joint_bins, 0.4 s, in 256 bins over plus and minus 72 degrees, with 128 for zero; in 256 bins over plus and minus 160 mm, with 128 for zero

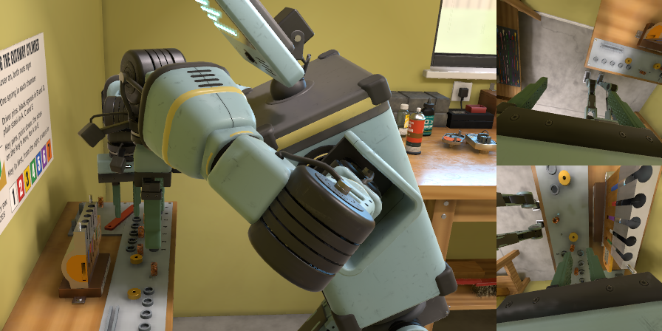R joints 128 20 -93 107 -79 88 -14, 430 -36 125, 0 0 -100, 99 17 0, 26. L joints 156 67 -95 124 120 -106 61, 352 307 267, 1 0 -100, 0 -100 0, 110. Torso joints 409. Base. Camera 310 1020 608, -12 -93 -34, -99 11 4

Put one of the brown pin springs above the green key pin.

118 136 120 141 115 121 133 61 128 128 128 128 128 128 128 255 128 128 128 128
